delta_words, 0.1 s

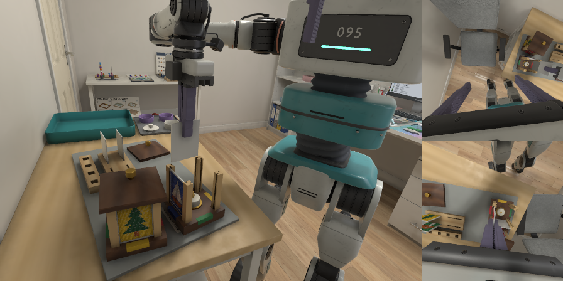R -46 208 516, 0 100 0, 59 0 -81, 2. L 187 -14 295, 0 100 0, -82 0 57, 128. Base. Camera 428, 3 40 91, 100 -7 0

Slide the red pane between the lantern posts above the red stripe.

R right 1 down 4 away 1 tipaway 0 close 2 L right 0 B500500500
